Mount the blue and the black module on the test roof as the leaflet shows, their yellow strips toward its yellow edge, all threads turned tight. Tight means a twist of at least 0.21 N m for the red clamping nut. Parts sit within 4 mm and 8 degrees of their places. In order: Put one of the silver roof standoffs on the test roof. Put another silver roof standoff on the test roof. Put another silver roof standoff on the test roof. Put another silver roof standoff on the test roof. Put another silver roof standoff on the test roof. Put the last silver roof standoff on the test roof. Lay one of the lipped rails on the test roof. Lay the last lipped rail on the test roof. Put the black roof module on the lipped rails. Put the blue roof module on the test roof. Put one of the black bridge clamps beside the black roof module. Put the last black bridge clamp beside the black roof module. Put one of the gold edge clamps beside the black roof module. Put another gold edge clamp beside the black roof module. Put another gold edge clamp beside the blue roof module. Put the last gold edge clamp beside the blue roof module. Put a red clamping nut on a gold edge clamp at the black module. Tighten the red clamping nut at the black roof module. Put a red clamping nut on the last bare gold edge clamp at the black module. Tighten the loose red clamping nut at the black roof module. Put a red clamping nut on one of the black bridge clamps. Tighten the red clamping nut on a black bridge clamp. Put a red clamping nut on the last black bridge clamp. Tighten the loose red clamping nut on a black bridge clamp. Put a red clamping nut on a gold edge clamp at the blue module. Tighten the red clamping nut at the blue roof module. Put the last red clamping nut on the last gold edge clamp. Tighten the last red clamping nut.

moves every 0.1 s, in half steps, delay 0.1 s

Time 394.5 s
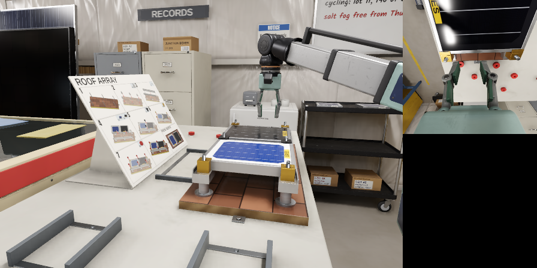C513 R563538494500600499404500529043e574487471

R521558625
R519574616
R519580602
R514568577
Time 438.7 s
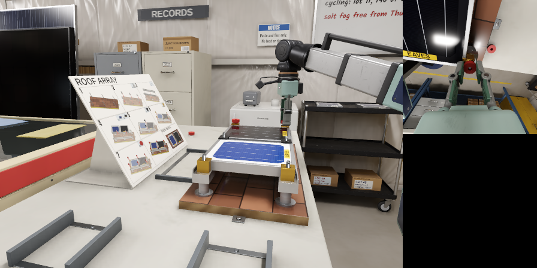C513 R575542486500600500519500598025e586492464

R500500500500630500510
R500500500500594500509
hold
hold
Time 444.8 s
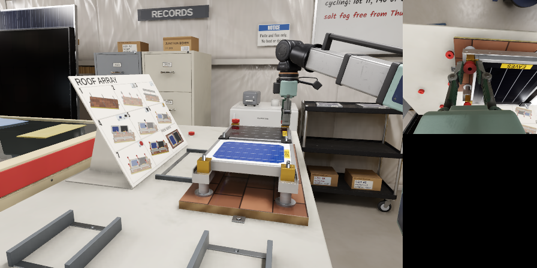C513 R575543486500600500470500405026e586492464

R499500502500636500500
R499500502500636500500
R499500502500638500500
R499500502500638500500
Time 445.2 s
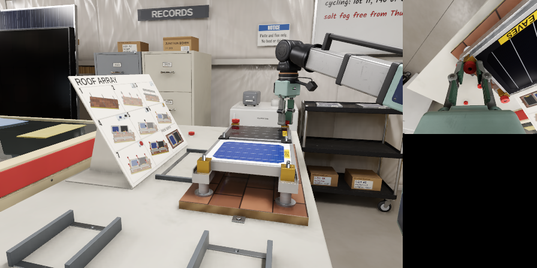C513 R575543486500600500412500453026e586492464

R499500502500638500500
R499500502500636500500
R499500502500636500500
R499500502500636500500
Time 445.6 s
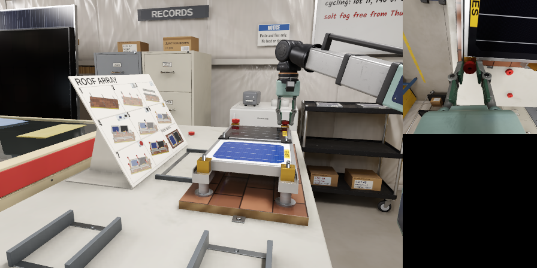C513 R575543486500600500404500529026e586492464

R500498500500636500500
R500498500500636500500
R500498500500638500500
R500498500500638500500
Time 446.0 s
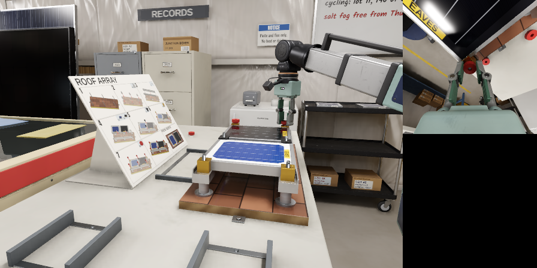C513 R575543486500600500452500588026e586492464

R500498500500638500500
R500498500500636500500
R500498500500636500500
R500498500500630500510
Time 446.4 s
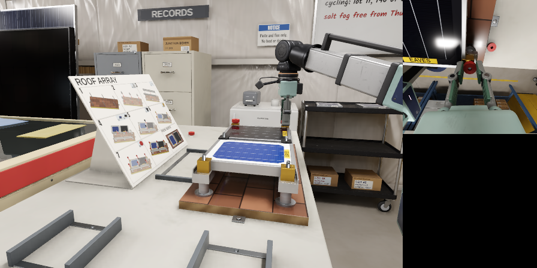C513 R575543486500600500528500596026e586492464

R500498500500594500508
hold
hold
hold
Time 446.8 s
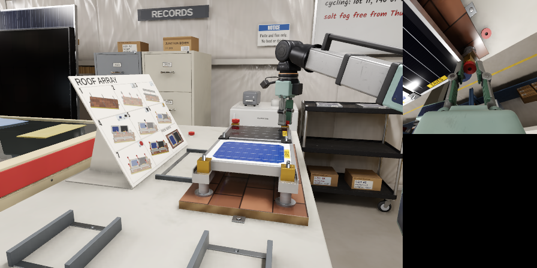C513 R575543486500600500577500564026e586492464

R500498500500502500500
hold
hold
R500500500500492500500
